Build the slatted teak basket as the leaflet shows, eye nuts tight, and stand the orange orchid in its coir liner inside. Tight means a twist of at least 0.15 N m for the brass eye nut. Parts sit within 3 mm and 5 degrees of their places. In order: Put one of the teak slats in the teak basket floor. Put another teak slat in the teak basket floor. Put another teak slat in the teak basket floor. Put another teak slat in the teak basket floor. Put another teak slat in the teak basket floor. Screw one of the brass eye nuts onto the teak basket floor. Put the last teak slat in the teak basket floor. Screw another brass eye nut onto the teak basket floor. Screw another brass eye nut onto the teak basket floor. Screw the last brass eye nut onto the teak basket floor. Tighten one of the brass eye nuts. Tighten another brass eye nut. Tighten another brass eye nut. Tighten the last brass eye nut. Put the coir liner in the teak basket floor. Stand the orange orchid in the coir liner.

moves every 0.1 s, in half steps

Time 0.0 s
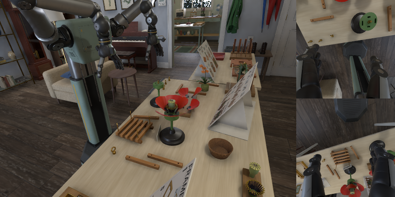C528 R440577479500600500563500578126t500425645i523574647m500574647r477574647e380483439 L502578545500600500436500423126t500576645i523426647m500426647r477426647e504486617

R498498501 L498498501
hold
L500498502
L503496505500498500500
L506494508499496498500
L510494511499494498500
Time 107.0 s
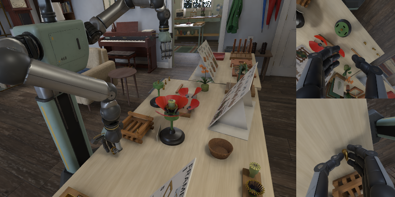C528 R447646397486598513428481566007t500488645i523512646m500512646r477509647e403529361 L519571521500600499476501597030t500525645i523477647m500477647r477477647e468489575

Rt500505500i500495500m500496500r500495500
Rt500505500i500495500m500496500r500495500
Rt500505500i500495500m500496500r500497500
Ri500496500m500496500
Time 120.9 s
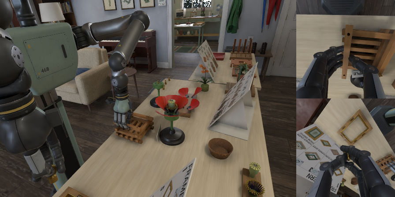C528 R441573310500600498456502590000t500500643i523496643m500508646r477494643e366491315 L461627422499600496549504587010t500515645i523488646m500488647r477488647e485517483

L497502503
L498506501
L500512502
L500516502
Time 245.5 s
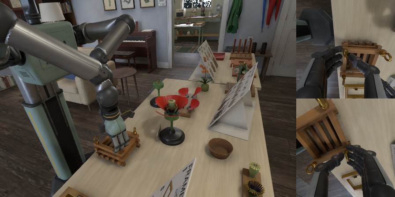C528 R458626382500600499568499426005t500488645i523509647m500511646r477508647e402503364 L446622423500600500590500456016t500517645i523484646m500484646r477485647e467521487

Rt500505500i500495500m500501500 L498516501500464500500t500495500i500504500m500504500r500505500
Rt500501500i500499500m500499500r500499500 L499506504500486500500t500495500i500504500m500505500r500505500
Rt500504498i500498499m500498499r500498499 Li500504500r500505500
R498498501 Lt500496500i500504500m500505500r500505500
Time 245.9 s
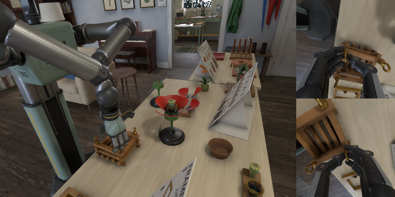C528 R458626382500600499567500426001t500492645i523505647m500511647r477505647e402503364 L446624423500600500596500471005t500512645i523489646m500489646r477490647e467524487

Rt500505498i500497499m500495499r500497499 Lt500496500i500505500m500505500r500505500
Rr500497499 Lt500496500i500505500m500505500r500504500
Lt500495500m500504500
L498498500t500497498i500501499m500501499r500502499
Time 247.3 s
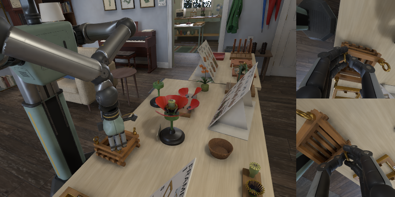C528 R458626382500600499532499405000t500494644i523502646m500510647r477502646e400509359 L446624423500600500595500470000t500507644i523497645m500493646r477499645e467524487

R501498502500610500500e493556476 L500498500500532500500i500501500r500501500
R504498501500614500500i500499499 L500498500500554500500t500491496i500502499m500507498r500502499e494482492
R504498501500616500500t500505498r500499500 L500498500500574500500t500490495m500508497r500503499
R502496499500614500500t500506497i500498499m500494498r500499500 L499500498498592500500t500490495i500502499
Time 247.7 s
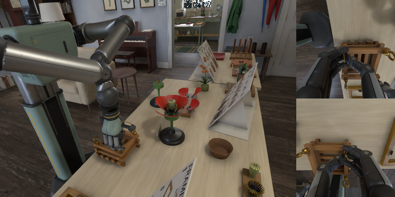C528 R458626382500600500452500412000t500495644i523501645m500509647r477500645e398518354 L446624423500600500578501437000t500505644i523499644m500492647r477501644e466520485

R502498499500616500500t500507497r500498500e501522496 L499500498498606500500t500494497i500500501m500507497r500500501
R502498499500614500500t500508496m500493497 L498498500500608500500t500496498m500507498r500499501
R502498499500616500500t500508496i500499499r500498499 L498500501500608500500t500494497i500500501m500508497r500499500e485466486
R500498498500616500500t500509496i500498499m500492497r500498499 L496500501498608500500t500492496i500502499m500509497r500501499
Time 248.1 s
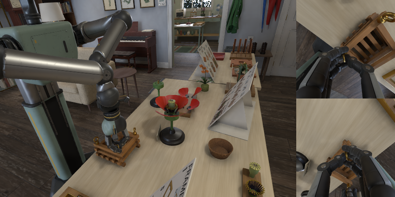C528 R459626381501600499402500480000t500496643i523500644m500510647r477499645e397523352 L445624422500600501509501400000t500504643i523498645m500491647r477501645e463514483

R499498498500616498500t500509495m500491497r500498499e497522495 L495500503498608500500t500490495i500503498m500510496r500502498
R497498497500616498500t500510495r500498499e497500497 L495500503500610500500t500488494i500503498m500511496r500503499
R496498499502614500500t500510494i500498499m500490496r500498499 L497500505500610500500t500487493i500503498m500512495r500503498
R496498501502614500500t500511494m500489496r500498499e500502500 L497500505500608502500
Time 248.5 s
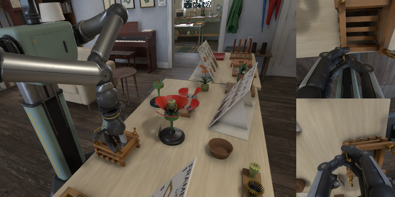C528 R459626380501600499415502553000t500497643i523498644m500510647r477497644e396526351 L445624422500600501441501419000t500503643i523501643m500491647r477503643e459507480

R496498501500614500500i500498499r500498499e503500503 L497500505500606502500m500513495r500502499
R496498501500614500500t500512493e502502500 L499500506498608500500e487482493
R495498503502618500500t500513492i500498499m500488495r500498499e501498502 L499500506498610500500e495490497
R495498503502618500500t500513493e500498500 L499500506500610502500
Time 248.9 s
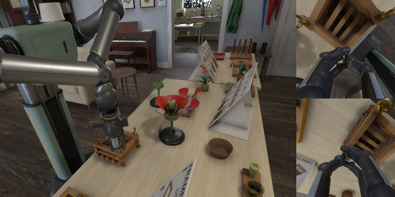C528 R458626380501600499495501600000t500497643i523496643m500510647r477495643e395525351 L444624423501600500400501497000t500503643i523503642m500491647r477505642e456502478

R497498505500614500500i500499500e502506500 L501500506500602502500
R497498505500616500500e503500503 L501500504500586500500
R495498505500616500500e503498503 L499500504500554500500t500494497i500497502m500509497r500494502
R497498505500618500500e503496503 L500500502500510502500t500502501i500494503m500502499r500492503
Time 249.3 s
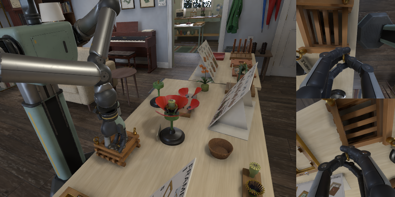C528 R457626380501600499565500576000t500498643i523496643m500510647r477494642e395525351 L445624424501600500415500552000t500503643i523503642m500491647r477505642e453498476

R499498506502616500500i500499500 L500500500500474502500t500506501i500491503m500498499r500489503
R499498506502616500500e503498503 L500500500500458500500t500507501i500491502m500497499r500490502
R499498506500616500500 L498500500500456500500t500510501i500489502m500494500r500489502
R499498504500614500500 L498498501500458500500t500511501i500489501m500491500r500488501
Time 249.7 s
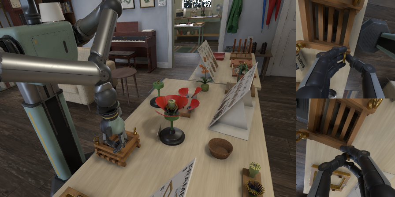C528 R457626381501600499600499490000t500498643i523495643m500511647r477494642e395525351 L445625423500600500405500533004t500509644i523493646m500488646r477493646e455500477

R499498504502610500500m500487495e500520498 L499494504500456500500i500491501m500493500r500491501
R499498504500592500500 L498484501500454500500m500497500
R499498504500558500500t500511494i500501500m500488496r500501501 L500476502500444500500e504496509
R500498502500510500500t500502497i500508502m500494497r500508502 L498472500500426500500m500502500e507500512
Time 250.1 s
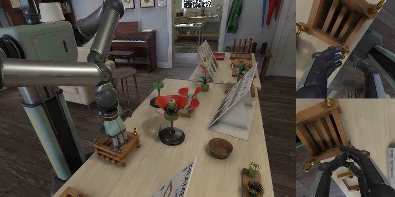C528 R457626381501600499573499431000t500498643i523495643m500511647r477494642e395529350 L445622423500600500400500496018t500517645i523484647m500482646r477484646e456500479

R500498500500474500500t500490501i500517503m500502499r500517504 L500474500500410500500
R500498500500460502500t500484502i500520504m500506500r500516503 L501482502500398500500m500501500
R500498502500458502500m500506500r500516502 L503490503500390498500
R498498501500458500500i500509501r500510501 L501496502500388500500
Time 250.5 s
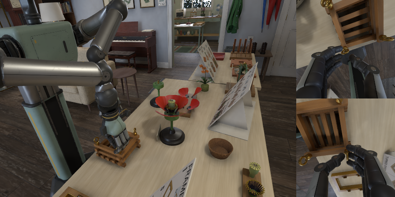C528 R457626381500600499587499451010t500487644i523513646m500515647r477510646e395528350 L445618423500600500429500430017t500518645i523484647m500483646r477484647e460504483

R498494501500456500500 L500498502500386500500
R498484501500454500500e503472505 L500500502500386500500
R497474503498442500500e507454512 L500500502500384500500
R497470503498426500500e505456512 L499498504500386500500
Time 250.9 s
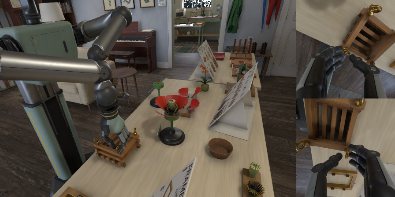C528 R457624381501600499599499486017t500482645i523516646m500517647r477516646e395522351 L445618423499600500506500400017t500518645i523484647m500483646r477484647e464511486

R500474502500410500500e502466509 L499498504502386499500
R502482500500398500500 L500500502502388500500e508528502
R501490502500390500500e504484507 L500500502500388500500
R500496502498388500500e508488510 L500498502500388498500e503510503
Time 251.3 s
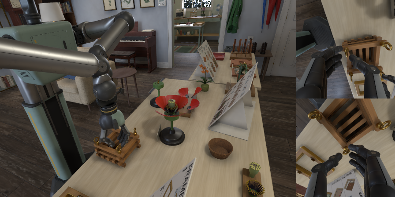C528 R458620381501600499582500557017t500482645i523516646m500517647r477516646e395515353 L446618423499600500579500439017t500518645i523484647m500483646r477484647e467517487

R500500502498386500500 L499498504500386498500e500502500
R500496502498388500500 L497498503500386500500e500500500
R499498504500388500500 L499500504500386500500e500500500
R499498504500384500500 L499498504500386500500e500500500
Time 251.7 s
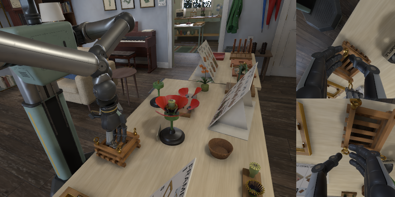C528 R458620381501600499513501599017t500482645i523516646m500517647r477516646e396511355 L445618423500600500598500519017t500518645i523484647m500483646r477484647e467517487

R500498502498384500500e503504503 L499498504500386500500e500500498
R500498502498386500500 L499498504500386500500e502508500
R500500502498388500500e504508501 L498498501500386500500e500502500
R501496502498386500500 L498498501500384500500e500500500
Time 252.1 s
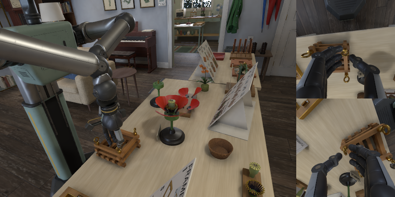C528 R458620381501600499434502575017t500482645i523516646m500517647r477516646e397510355 L446618423500600500550500586017t500518645i523484647m500483646r477484647e467517488

R497498503500386500500e504508501 L497500503500386500500e499498498
R499496504500384500500 L497502503500386500500
R497500503498384500500e504508501 L498508501500386498500e504526499
R500498502498388500500 L498518501500392500500e504532499
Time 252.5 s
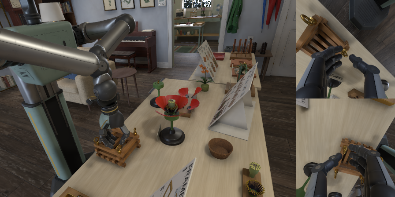C528 R458620381501600499400501498017t500482645i523516646m500517647r477516646e397510355 L445619423500600500468500595017t500518645i523484647m500483646r477484647e467520487

R497500503500386500500e503500503 L498524501500404500500t500497500i500503500m500502500r500503500
R499496504500384500500e502508499 L497526503500424500500t500495500i500505500m500505500r500505500
R497498503498384500500 L497520503500450500500i500505500
R498498501499386498500e502504500 L500510502500476498500t500495500i500506500m500505500r500505500
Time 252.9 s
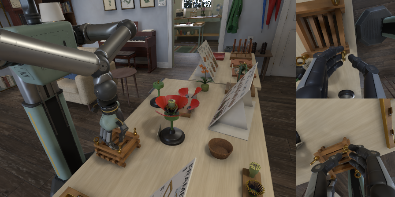C528 R458620381500600499435500424017t500482645i523516646m500517647r477516646e397510355 L445624423500600500422500563010t500515645i523487647m500487647r477487647e468526487

R499498504500386498500 Lt500495500i500506500m500505500r500505500
R498502501500384500500e504508501 L498498501498500500500t500495500i500506500m500505500r500505500
R498506501498388500500 Lt500495500i500506500m500499500r500505500
R497518503498394500500 Lt500495500m500499500r500505500
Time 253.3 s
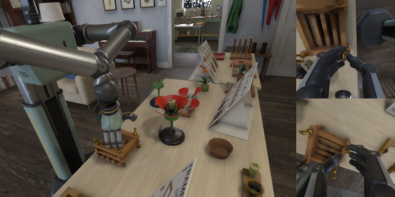C528 R458621381501600499513499401017t500482645i523516646m500517647r477516646e397510356 L445624423500600500420500560003t500510645i523494647m500489647r477493647e468527487

R497522503498404500500t500503500i500498500m500497500r500498500 L497500503500500500500t500498499i500502499m500503499r500501499
R497526503500426500500t500505500i500496500m500495500r500495500e522484528 Lt500497498i500501499m500505499r500501499
R497522503500450500500i500496500m500499500e531454552 Lt500496498i500503499m500507499r500502499
R498510501500474500500t500505500i500496500m500501500r500495500e522458544
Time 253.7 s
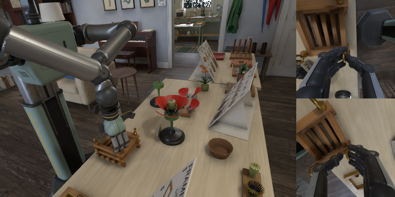C528 R458626381500600499565499424011t500485645i523514646m500514647r477513646e401505362 L445624423500600500420500560000t500506644i523496646m500490647r477495646e468527487

Rt500505500i500496500r500495500 Li500502499
Rt500505500i500496500r500495500 Lm500506498
Rt500505500i500496500r500495500
Rt500505500i500495500r500495500
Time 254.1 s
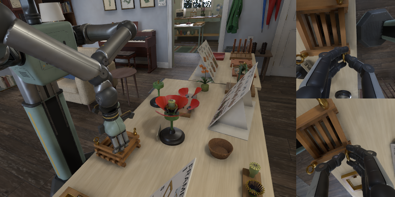C528 R458626381500600499568499426008t500490645i523509646m500516647r477508647e402502364 L445624423500600500420500560000t500505644i523498645m500490647r477497646e468527487

R499498504500510500500i500495500e501512494
R499498506500522500500t500501500i500499500m500498500r500499500e497522485
R497498503500544500500t500506498i500498499m500495499r500497499e495532478
R499498504500566500500t500512494i500495497m500491497r500494497e492542473
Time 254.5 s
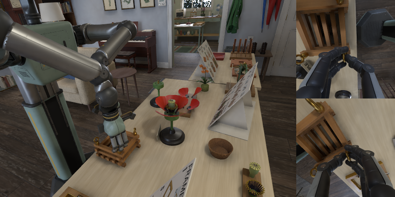C528 R458626381501600500554499416004t500494645i523506646m500515647r477505647e401506361 L445624423500600500420500560000t500505644i523498645m500490647r477497646e468527487

R500498502500590500500t500512494r500493497e492546473
R501498502500606500500i500495498m500492497e492554473
R502498500500614500500t500506497m500493498
R502496500500614500500t500507496
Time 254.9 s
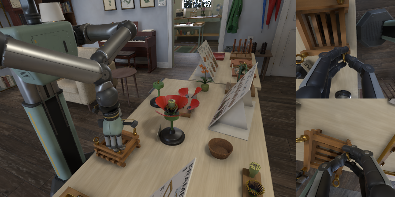C528 R458627382501600500482500402000t500499642i523501644m500513646r477498644e398516355 L445624423500600500420500560000t500505644i523498645m500490647r477497646e468527487

R502496500500616500500t500508496i500498500m500492498r500499500
R502498499500614500500t500509495r500498500
R502498499500614500500t500510494i500498499m500491497r500498499e502520499
R500496498500616500500t500511494i500498499m500490497r500497499
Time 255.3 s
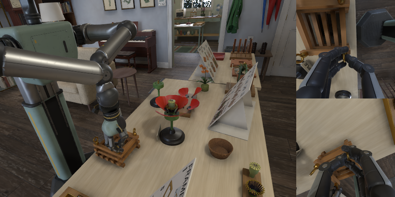C528 R459627381501600499414500449000t500500642i523499644m500513646r477497644e397521353 L445624423500600500420500560000t500505644i523498645m500490647r477497646e468527487

R500496500502616500500t500512494i500498499
R500498500502618500500
R498498500500616500500t500511493m500489496e500520498
R498498501500614500500t500511493i500498500m500488496r500499500e503500503 Lt500497499
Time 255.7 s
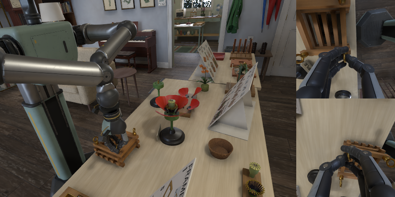C528 R459627380501600499406501533000t500501642i523497643m500514647r477495643e396526351 L445624423500600500420500560000t500506644i523498645m500491647r477497646e468527487

R496498501500616500500 Li500501500
R495498503500614498500e501496502 Lt500496498m500505498r500501499
R495498503500616498500 L500498502500510500500t500495497r500502499
R495498505502616500500t500512493e503504503 L497498503500522500500t500494497i500502499m500505498
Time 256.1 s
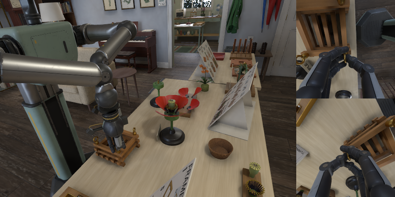C528 R458627379501600499464502593000t500501642i523496643m500514647r477494643e395526351 L445624424500600500422500562000t500506644i523499645m500492647r477497645e468527487

R495498505502614500500e503496503 L497498503500544500500t500493496
R495498505500616500500e503498503 L499498504500566500500t500492496i500502499m500506498r500502499
R495498505500616500500m500488496e503500503 L499498504500586500500m500507497
R495498505500616500500r500499500e503498503 L501498504500602502500m500507498
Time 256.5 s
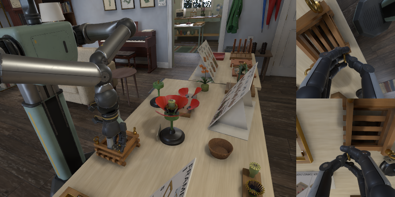C528 R457627380501600499547501588000t500501642i523496643m500514647r477494643e395525351 L445624424501600500458500591000t500505643i523501644m500491647r477499644e467523487

R497498505500614500500e507498506 L503500505500608502500
R499498506500618500500e502502500 L505500503500612500500t500491496i500502500m500508497r500501500
R499498506500616500500e502506500 L503500503500610500500t500489495i500502499m500510496r500502499
R499498506502614500500m500487496e503498503 L501500502500610500500t500489494i500503499
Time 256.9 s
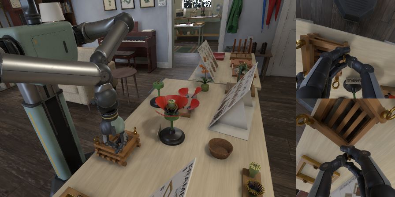C528 R457627381501600499598500521000t500501642i523496643m500514647r477493643e395526351 L446625424500600500538500593000t500504643i523502644m500491647r477500644e466517486

R499498504502614500500 L502500500500612500500t500488494m500511496r500503499
R500498502500616500500 L502500500500612500500t500488493i500502499m500512495
R500498500500602500500e502518500 L502500500500612500500t500487493i500502499e483472484
R500498498500580500500t500510494m500489496 L500500500500612500500m500513495r500502499
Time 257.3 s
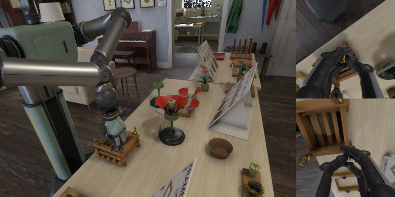C528 R457627382501600499582499443000t500501642i523496643m500513647r477493643e395528350 L446625423499600499594501534000t500503643i523504643m500490647r477503643e463511483

R500498498500534500500t500503499i500502501m500495499r500502501 L498500500500610498500
R499498496498488500500t500498500m500501500 L498500500500610498500t500487493e476468480
R499498496498464500500t500494501i500508502m500503500r500510502 L496500501500612500500
R499498498500458502500t500490501i500512502m500506499r500515502 L496500501500612500500e485484486
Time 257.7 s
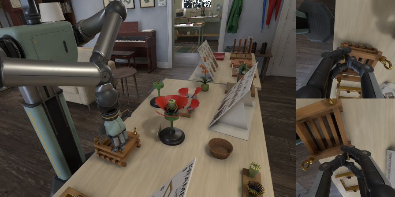C528 R457627381501600499581499441000t500498643i523498644m500514647r477496644e395528350 L446625423499600500589501454000t500503643i523505643m500491647r477504642e458504479

R498498500500458502500t500485501i500515502m500509499r500515502 L496500501500612500500e490494489
R498496501500458500500t500484501i500517503m500509500r500516502 L494500501498612500500e497502495
R498488501498454500500t500489501i500516502m500506500 L494500501498614500500e504510501
R498478501498450500500t500495500m500502500 L493500503498612500500e500506498
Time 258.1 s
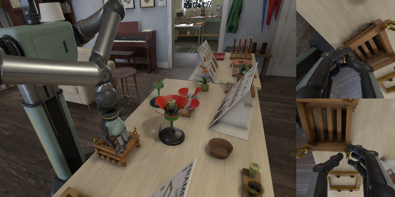C528 R457626381500600499595499470022t500483645i523515646m500523647r477513646e395526350 L446625422499600500525501403000t500503643i523505643m500490647r477504642e457503478

R498472501500434500500i500503500m500499500 L493500503498610500500e500504498
R498472501500418500500i500499500m500498500 L491500504500612500500e500504498
R500478502498402500500i500497500m500497500 L493500504500612500500e500502498
R503486503498392500500m500497500 L493500504498612500500e503502503
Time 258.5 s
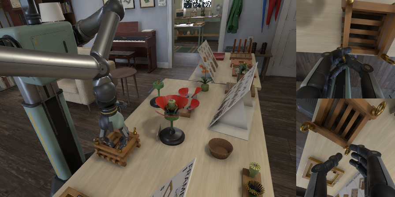C528 R457621380501600499596499529022t500482644i523518646m500522647r477516646e395520351 L445625422500600501445501416000t500503643i523505643m500490647r477504642e456503478

R503492503500388502500m500497500 L495500505498596501500e503502503
R499498504500386502500m500497500 L497500505500574502500t500489494m500512496
R499498504498384500500m500497500 L499500506500534500500t500495498m500505499
R498498501498386500500m500497500e505476512 L499500504500488500500t500501500m500500501
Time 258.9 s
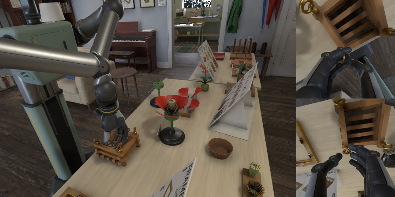C528 R458620380501600499542501591019t500482644i523517646m500518647r477516646e396515353 L445625423501600501411501455000t500503643i523505643m500490647r477504642e456502477

R500498502500388500500 L499500504498462501500i500499500m500499500r500499500
R501498504500386500500 L501500504498456501500t500502500i500496501r500496501
R501498504500386500500e504490507 L501500502500456500500t500502500m500499499
R500498502498386500500e503498503 L500496500500456500500t500503500i500495501m500497500r500495501
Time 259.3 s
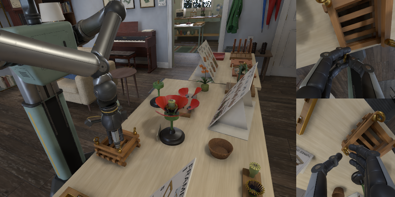C528 R458620380501600499470501595017t500482644i523517646m500517646r477516646e397511355 L445625423500600500425500434000t500505644i523503643m500489648r477502643e458505479

R498498501498386500500e504506501 L498488500500456500500t500508500i500489501m500494499r500491501
R499498504498386500500 L500480502500452500500t500512500i500485502m500492499r500486502
R499498504500388500500e503502503 L501474502500436500500t500511501i500485503m500495500r500486503
R501496504500386500500 L501472502500418500500m500498500
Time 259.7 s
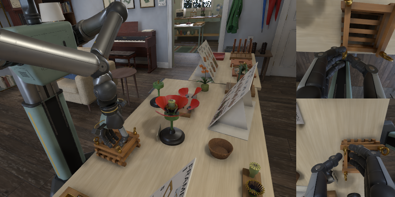C528 R458620381501600499405501530017t500482644i523517646m500516646r477516646e397510355 L445621423500600500459500409015t500515644i523490645m500482647r477490645e460506482

R499500504500386500500e502504500 L501478502500404500500i500494501m500501500r500494502
R499498504499386498500e502510499 L501486504500400500500
R497500503498386500500 L499494504500398500500i500498500
R498498501498388500500e505504503 L499498504500398498500
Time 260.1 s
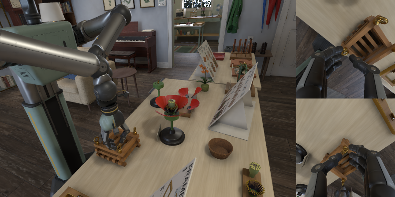C528 R458620381501600499410501457017t500482644i523517646m500516646r477516646e397510355 L446618423499600500522500402018t500518645i523484646m500483647r477484647e464510485

R497496503500386500500 L499500504500396498500
R497498503500386500500e502504500 L499498504500396500500
R500500502498386500500e505504503 L500500502500396500500
R498506501500388500500 L500504502500398500500
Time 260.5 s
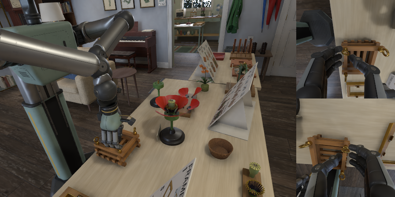C528 R458620381500600499482499402017t500482644i523517646m500516646r477516646e397511355 L446618423500600500589500454018t500518645i523484646m500483647r477484647e466516487

R497512503500390500500 L497514503500396500500e506530501
R497520503500394500500m500499500 L499522504500398500500t500499500m500501500r500501500e501518496
R497524503500416500500t500503500i500496500m500496500r500496500 L499524504500418500500t500496500i500504500m500505500r500505500e499514494
R499524504500438498500t500504500m500500501e526470539 L499522504500438500500e501518496
